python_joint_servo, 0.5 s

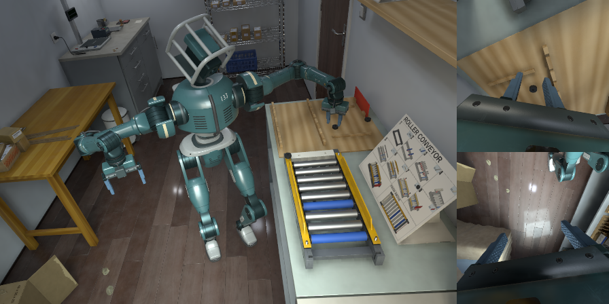R joints 137 100 -113 126 -81 114 -150, 279 -420 202, 0 0 -100, 0 100 0, 110. L joints 95 112 -90 114 -96 101 -56, 233 556 131, -9 11 -99, -84 -55 2, 42. Torso joints 343. Base. Camera 1250 -288 972, -76 22 -61, 37 92 -12
right.servo_j([2.397, 1.747, -1.967, 2.203, -1.421, 1.987, -2.626])
right.gripper.move(0.110)
left.servo_j([1.666, 1.954, -1.571, 1.993, -1.680, 1.764, -0.969])
left.gripper.move(0.042)
torso.move(0.343)
base.move(0.000, 0.000, 0.000)

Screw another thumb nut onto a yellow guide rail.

right.servo_j([2.396, 1.748, -1.968, 2.204, -1.423, 1.985, -2.625])
left.servo_j([1.655, 1.943, -1.560, 1.496, -1.765, 1.666, -1.555])
